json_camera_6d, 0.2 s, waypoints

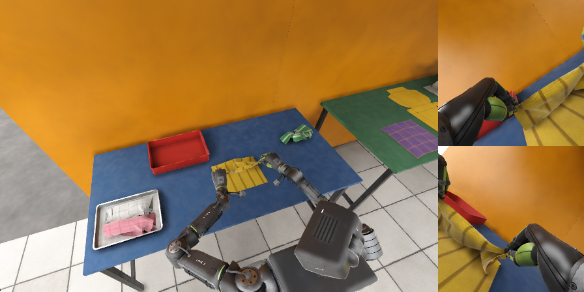R 255 90 1256, -43 8 90, -44 -89 -13, 0, tips 13 47 123, 21 50 126, 3 51 128, -12 47 122, -28 49 109. L 18 156 1199, -2 -5 100, 13 99 5, 0, tips 14 -42 124, 22 -49 125, 6 -47 125, -12 -47 122, -28 -49 109. Base. Camera 1909, -2 -67 -74
{"right": {"position": [0.255, 0.090, 1.256], "rotation": [-0.787, 0.456, -0.416, -0.444, -0.886, -0.132], "gripper": 0.000, "thumb": [0.013, 0.047, 0.123], "index": [0.021, 0.050, 0.126], "middle": [0.003, 0.051, 0.128], "ring": [-0.012, 0.047, 0.122], "little": [-0.028, 0.049, 0.109]}, "left": {"position": [0.018, 0.156, 1.199], "rotation": [0.992, -0.128, 0.017, 0.127, 0.991, 0.048], "gripper": 0.000, "thumb": [0.014, -0.042, 0.124], "index": [0.022, -0.049, 0.125], "middle": [0.006, -0.047, 0.125], "ring": [-0.012, -0.047, 0.122], "little": [-0.028, -0.049, 0.109]}, "base": [0.000, 0.000, 0.000]}

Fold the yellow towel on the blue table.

{"right": {"position": [0.262, 0.115, 1.256], "rotation": [-0.787, 0.456, -0.416, -0.445, -0.886, -0.130], "gripper": 0.000, "thumb": [0.020, 0.077, 0.105], "index": [0.018, 0.029, 0.116], "middle": [0.005, 0.037, 0.120], "ring": [-0.012, 0.047, 0.122], "little": [-0.028, 0.049, 0.109]}, "left": {"position": [0.024, 0.182, 1.199], "rotation": [0.992, -0.128, 0.018, 0.127, 0.991, 0.047], "gripper": 0.000, "thumb": [0.020, -0.077, 0.105], "index": [0.018, -0.029, 0.116], "middle": [0.005, -0.036, 0.120], "ring": [-0.012, -0.047, 0.122], "little": [-0.028, -0.049, 0.109]}, "base": [0.000, 0.000, 0.000]}
